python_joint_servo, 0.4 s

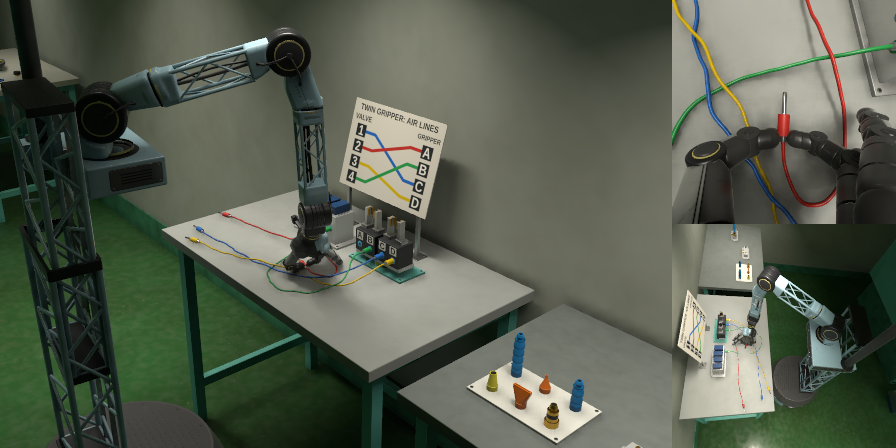R joints 22 69 -2 108 -100 -33 79, 603 -86 12, 15 49 -86, 99 -6 14, 8, tips 0 -17 159, 30 102 173, 0 14 160, -30 107 170. Torso joints 749. Base. Camera -448 -1943 1116, 48 77 -41, 85 -53 0
arm.servo_j([0.389, 1.206, -0.031, 1.887, -1.738, -0.576, 1.377])
arm.gripper.move(0.008)
arm.move_thumb(0.000, -0.017, 0.159)
arm.move_index(0.030, 0.102, 0.173)
arm.move_middle(0.000, 0.014, 0.160)
arm.move_ring(-0.030, 0.107, 0.170)
torso.move(0.749)
base.move(0.000, 0.000, 0.000)

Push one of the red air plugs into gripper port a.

arm.servo_j([0.395, 1.186, -0.022, 1.909, -1.710, -0.565, 1.364])
arm.gripper.move(0.000)
arm.move_thumb(0.000, -0.004, 0.151)
arm.move_index(0.030, 0.100, 0.175)
arm.move_middle(0.000, -0.006, 0.148)
arm.move_ring(-0.030, 0.102, 0.174)
